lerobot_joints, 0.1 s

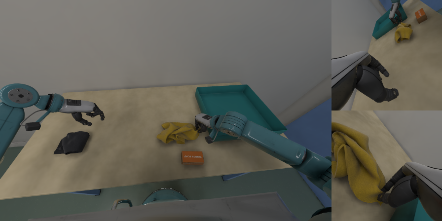R joints 26 52 -43 126 27 -65 38, 431 -203 829, 2 1 -100, 94 34 2, 0, tips 16 34 124, 17 51 125, 6 44 70. L joints 31 50 -10 109 82 -85 -36, 450 280 938, 1 -3 -100, -42 90 -3, 22, tips 15 -21 124, 15 -73 125, 6 -43 74. Torso joints 295. Base. Head -5 51. Camera 149 -6 1345, 63 -5 -77, -8 -100 0
{"right_j1.pos": 26.0, "right_j2.pos": 51.9, "right_j3.pos": -43.0, "right_j4.pos": 125.7, "right_j5.pos": 27.5, "right_j6.pos": -65.1, "right_j7.pos": 37.7, "right_grip.pos": 0, "right_thumb_x.pos": 15.8, "right_thumb_y.pos": 34.5, "right_thumb_z.pos": 124.4, "right_index_x.pos": 16.9, "right_index_y.pos": 50.8, "right_index_z.pos": 125.4, "right_middle_x.pos": 6.4, "right_middle_y.pos": 43.7, "right_middle_z.pos": 69.5, "left_j1.pos": 30.5, "left_j2.pos": 49.8, "left_j3.pos": -10.3, "left_j4.pos": 109.4, "left_j5.pos": 82.2, "left_j6.pos": -85.2, "left_j7.pos": -36.4, "left_grip.pos": 23, "left_thumb_x.pos": 15.3, "left_thumb_y.pos": -20.9, "left_thumb_z.pos": 124.2, "left_index_x.pos": 14.9, "left_index_y.pos": -73.1, "left_index_z.pos": 125.2, "left_middle_x.pos": 6.1, "left_middle_y.pos": -43.4, "left_middle_z.pos": 73.9, "t1.pos": 294.9, "forward.pos": 0.0, "left.pos": 0.0, "turn_left.pos": 0.0, "pan.pos": -4.9, "tilt.pos": 50.6}

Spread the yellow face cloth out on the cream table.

{"right_j1.pos": 26.9, "right_j2.pos": 52.4, "right_j3.pos": -42.4, "right_j4.pos": 127.2, "right_j5.pos": 28.8, "right_j6.pos": -66.8, "right_j7.pos": 37.8, "right_grip.pos": 0, "right_thumb_x.pos": 18.0, "right_thumb_y.pos": 61.2, "right_thumb_z.pos": 113.0, "right_index_x.pos": 21.6, "right_index_y.pos": 25.3, "right_index_z.pos": 112.2, "right_middle_x.pos": 6.4, "right_middle_y.pos": 43.7, "right_middle_z.pos": 66.6, "left_j1.pos": 30.5, "left_j2.pos": 49.8, "left_j3.pos": -10.4, "left_j4.pos": 109.4, "left_j5.pos": 82.2, "left_j6.pos": -85.2, "left_j7.pos": -36.4, "left_grip.pos": 24, "left_thumb_x.pos": 15.4, "left_thumb_y.pos": -20.5, "left_thumb_z.pos": 124.2, "left_index_x.pos": 14.7, "left_index_y.pos": -73.0, "left_index_z.pos": 125.2, "left_middle_x.pos": 5.7, "left_middle_y.pos": -43.4, "left_middle_z.pos": 74.2, "t1.pos": 295.0, "forward.pos": 0.0, "left.pos": 0.1, "turn_left.pos": 0.0, "pan.pos": -4.9, "tilt.pos": 50.6}
